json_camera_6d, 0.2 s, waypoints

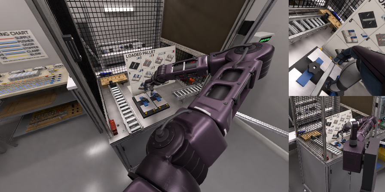R 28 -28 622, -1 73 68, -50 -59 63, 51, tips 12 7 104, 20 71 105, 5 71 106, -8 34 55, -18 33 50. Base. Head -60 43. Camera 516, 0 -73 -68
{"arm": {"position": [0.028, -0.028, 0.622], "rotation": [-0.864, 0.338, -0.373, -0.503, -0.590, 0.631], "gripper": 0.051, "thumb": [0.012, 0.007, 0.104], "index": [0.020, 0.071, 0.105], "middle": [0.005, 0.071, 0.106], "ring": [-0.008, 0.034, 0.055], "little": [-0.018, 0.033, 0.050]}, "base": [0.000, 0.000, 0.000], "head": [-1.050, 0.751]}

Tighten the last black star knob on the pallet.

{"arm": {"position": [0.050, -0.048, 0.625], "rotation": [-0.775, 0.429, -0.465, -0.632, -0.534, 0.561], "gripper": 0.051, "thumb": [0.012, 0.007, 0.104], "index": [0.020, 0.071, 0.105], "middle": [0.005, 0.071, 0.105], "ring": [-0.008, 0.034, 0.055], "little": [-0.018, 0.033, 0.050]}, "base": [0.000, 0.000, 0.000], "head": [-1.050, 0.751]}
